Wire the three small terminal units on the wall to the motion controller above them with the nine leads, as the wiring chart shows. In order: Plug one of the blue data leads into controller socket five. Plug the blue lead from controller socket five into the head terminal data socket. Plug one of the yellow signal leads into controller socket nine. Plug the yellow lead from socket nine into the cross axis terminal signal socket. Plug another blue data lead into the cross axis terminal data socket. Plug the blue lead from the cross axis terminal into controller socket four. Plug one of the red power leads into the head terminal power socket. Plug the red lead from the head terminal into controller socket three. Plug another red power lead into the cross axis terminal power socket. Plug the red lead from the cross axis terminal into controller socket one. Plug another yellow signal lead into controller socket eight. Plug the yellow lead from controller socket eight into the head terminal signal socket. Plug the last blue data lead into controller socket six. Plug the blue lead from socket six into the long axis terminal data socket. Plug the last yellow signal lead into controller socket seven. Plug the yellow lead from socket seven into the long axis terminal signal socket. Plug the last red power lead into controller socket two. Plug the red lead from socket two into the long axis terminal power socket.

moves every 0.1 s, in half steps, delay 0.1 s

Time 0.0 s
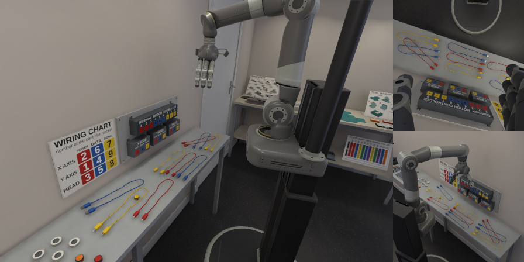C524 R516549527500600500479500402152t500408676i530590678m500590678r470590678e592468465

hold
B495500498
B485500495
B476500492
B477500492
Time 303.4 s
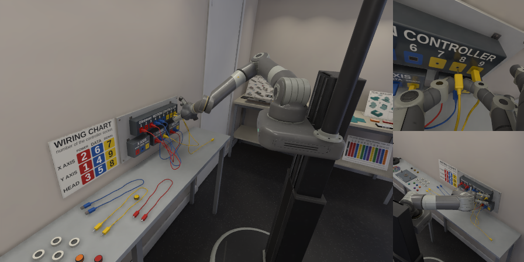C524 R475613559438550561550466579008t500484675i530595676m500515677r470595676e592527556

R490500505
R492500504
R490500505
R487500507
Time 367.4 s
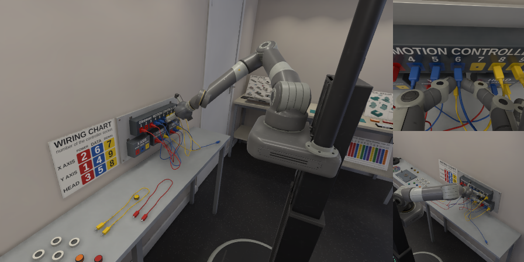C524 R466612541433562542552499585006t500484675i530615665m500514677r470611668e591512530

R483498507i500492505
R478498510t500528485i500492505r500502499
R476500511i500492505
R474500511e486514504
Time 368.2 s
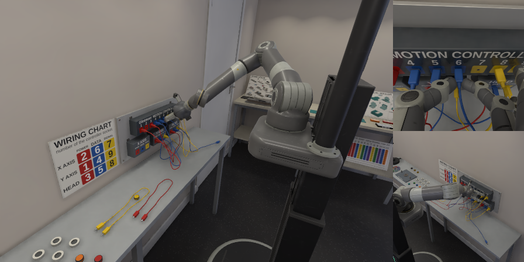C524 R464612542434563541552499585007t500485674i530600675m500515677r470607671e588512530

hold
hold
hold
R477498514
R484498510
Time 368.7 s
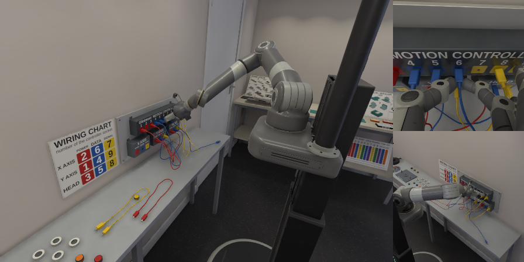C524 R464612542434563541553499585007t500485674i530600675m500516677r470607671e588512530

R487500507
R492500504t500521490m500464481
Rt500507497m500487495r500501500
R492498506t500499500m500501500
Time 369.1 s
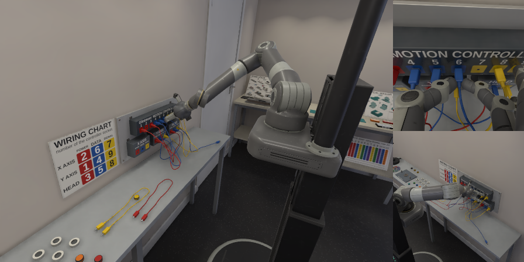C524 R464612542434562542552499585007t500485674i530600675m500515677r470607671e589512530

Rt500498500m500502500
hold
Rr500499501
R499498502r500500501
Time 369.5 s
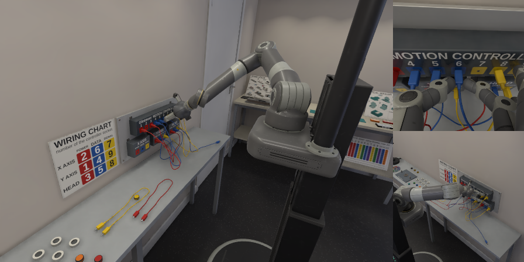C524 R464612542433562542552499585012t500483674i530600675m500518678r470607671e589512530

R510490495r500499501
R523478486501502498500
R539472464498502493500t500500499
R549472442495504488500t500497500i500510494m500502500r500508495e504430468
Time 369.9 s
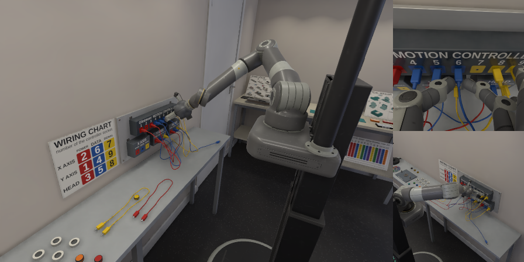C524 R466610541434562542552498585012t500482675i530600675m500518678r470607671e591509529

R558476428493508481500t500496501i500514491r500512491e490410453
R571482428491514474500i500515490m500503500r500509494e472392435
R584490465491532470500t500497501i500514490r500512490e462394425
R595502511489548467500i500512490e459412429
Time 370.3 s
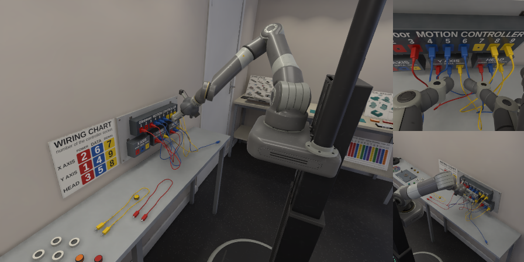C524 R480605527445572543557495582017t500480675i530611667m500520678r470614666e589490519

R595512544487556469500t500498501i500509493r500508493e465440445
R592516562486558472500e475466467
R586522573482560478500e486492491
R584530581479562485500i500501499r500501499e498514512
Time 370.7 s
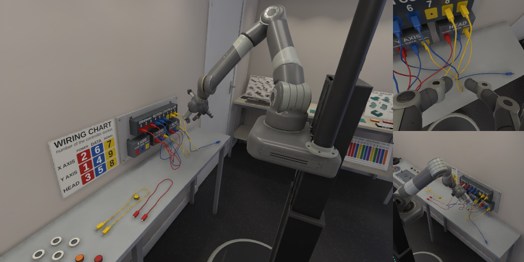C524 R502607534480585550583487554020t500477676i530624658m500521678r470623658e583477508

R580538588478562491500r500501499e510530528
R575540595478562497500e519542539
R573542596479562502500e526550544
R571546593477562506500e532558546
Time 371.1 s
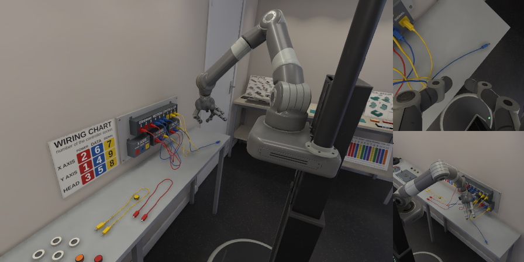C524 R518613550505592539598487518021t500477676i530624657m500521678r470624657e586483513

R568550592479560508500e534566544
R562556590482558511500e534572544
R557562587485558514500e535578542
R552566583486558517500
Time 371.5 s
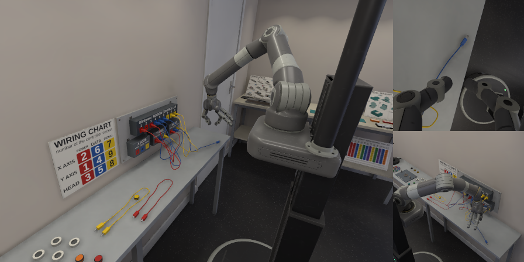C524 R535626573513598515594492468021t500477676i530625657m500521678r470625657e594497523

R544574574488554517500
R538578566490548518500
R526576546496534513500
R515568526500518508500
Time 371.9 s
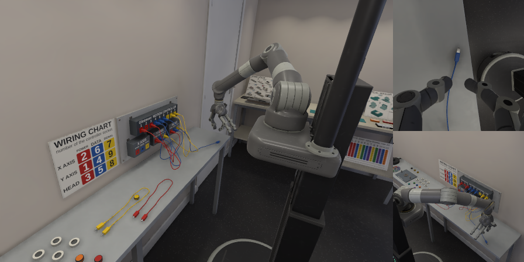C524 R545640587505600502576497435021t500477676i530625657m500521678r470625657e600517531

R505552510501508504500
R501534503
R498516499
R498504499
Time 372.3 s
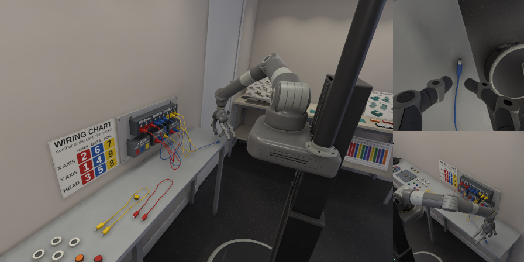C524 R548655593500600499566499425021t500477676i530625657m500521678r470625657e601527534

hold
hold
R502514501
R502530501502500501500
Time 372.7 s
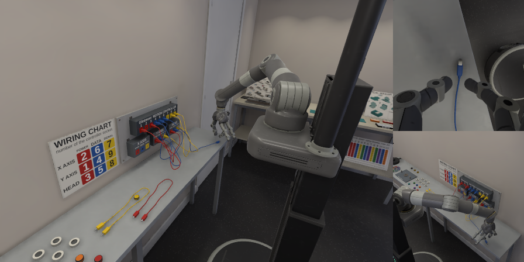C524 R548655593500600500567500425021t500477676i530625657m500521678r470625657e600527534

R501540503
R503540503
R502534501
R502524501
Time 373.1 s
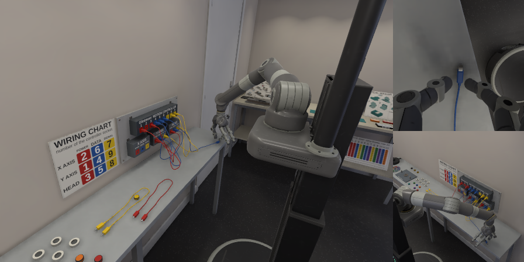C524 R548663593500600500567500425021t500477676i530625657m500521678r470625657e600533535

R500516500
R500512500
R497508501
R497502503
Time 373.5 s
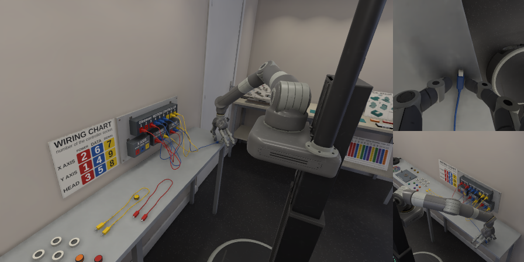C524 R548668593500600500567501425021t500477676i530625657m500521678r470625657e599536535

R496496505
R494494505
R494494505
R494494506
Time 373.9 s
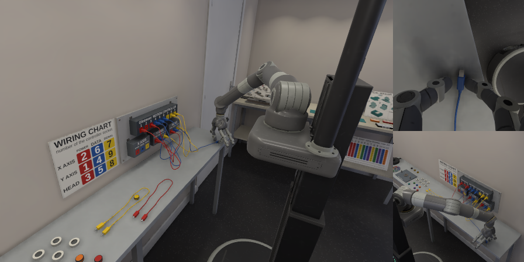C524 R548668594500600500567501425021t500477676i530625657m500521678r470625657e598537535

R494494506
R494492506
R494490506
R494488505
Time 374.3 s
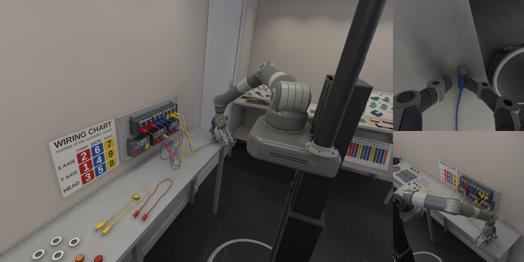C524 R546666596500600500567501425021t500477676i530625657m500521678r470625657e597537535

R497484501
R500478500
R501472496e511482497
R504470493e513480498
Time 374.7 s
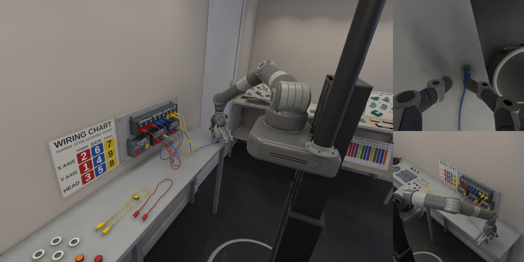C524 R546662596500600501567501425021t500477676i530625657m500521678r470625657e597534535

R504474493
R504482495
R501490496
hold
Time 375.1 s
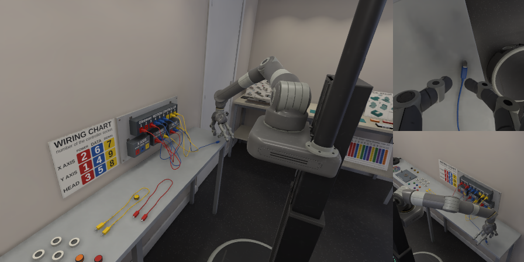C524 R546657595500600501567501425021t500477676i530625657m500521678r470625657e599530534

hold
hold
hold
R504516495501504498500
R507530492501508498500
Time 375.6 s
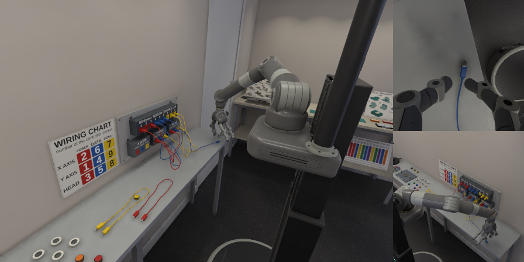C524 R546657595500600501566501425021t500477676i530625657m500521678r470625657e599530534

R507538490498508499500
R507538492500508500500
R506534494
R503526497500502500500
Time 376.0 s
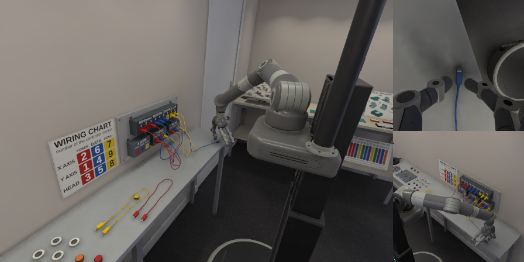C524 R548665593501600500562500421021t500477676i530625657m500521678r470625657e598533535

R500516500
R500512500t500505500m500497501
R500508500m500496501
Rt500505500
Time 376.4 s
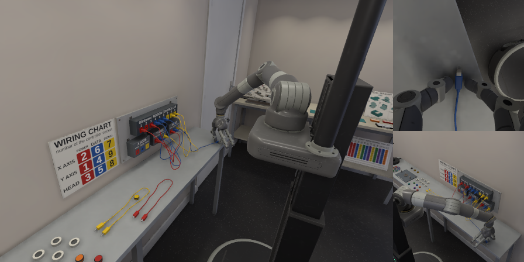C524 R548668593500600501561500421018t500479676i530625657m500520678r470625657e598536535

Rt500505500m500494500
Rt500505500m500494500
Rt500505500m500494500
Rt500502499m500497498
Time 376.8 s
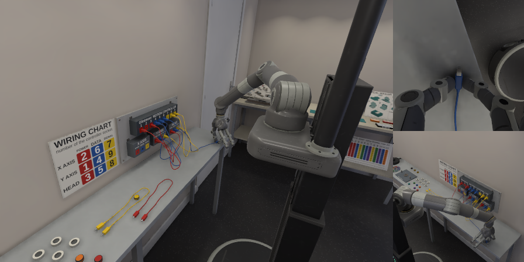C524 R548668593500600501561500421010t500482676i530625657m500516679r470625657e598536535

Rt500505498i500496504m500493497r500496504
Rt500507496i500493506m500488494r500493506
Rt500507497i500493506r500493506
Rt500507497i500492506m500488495r500492506
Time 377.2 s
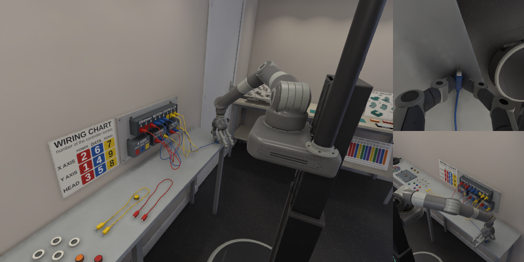C524 R548668593500600501561501421009t500483676i530622659m500515678r470622659e598536535

Ri500492506r500492506
R501504496i500492506r500492506
R501496496i500492505r500492505
R501482496i500492505r500492505
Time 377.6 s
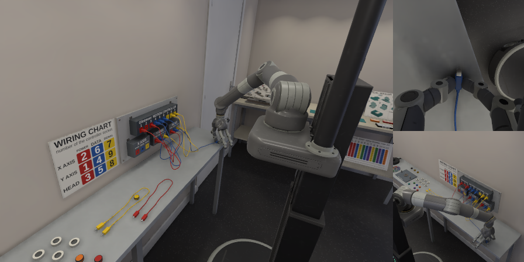C524 R548668593500600501561500421008t500483675i530612668m500515678r470611668e598536535

R501460498i500492505r500492505
R499444497i500492505r500492505
R494428494499494497500
R484418485499486496500
